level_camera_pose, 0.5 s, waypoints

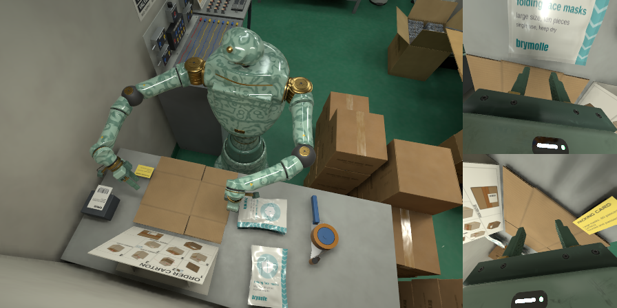R -465 1031 421, 45 84 -31, -37 49 79, 60. L -3 1060 323, -2 100 0, -24 0 -97, 40. Base. Camera 1148, -2 87 49, 100 2 0
R384758355545584469463549579060 L499765331498600500476500403040 B500500500

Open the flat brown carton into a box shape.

R379762353537585462491544589060
